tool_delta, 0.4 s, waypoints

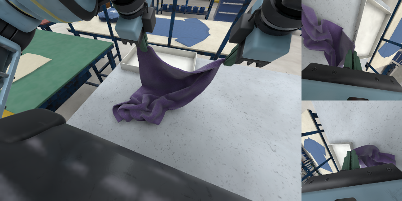R 218 158 252, 16 88 45, -28 48 -83, 2. L -21 163 338, 15 88 44, 30 -47 83, 3. Base. Head 20 54. Camera 412, 0 81 59, 100 0 0

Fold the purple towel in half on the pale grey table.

R500494488500500500498 L500505488500500500497 B500500500
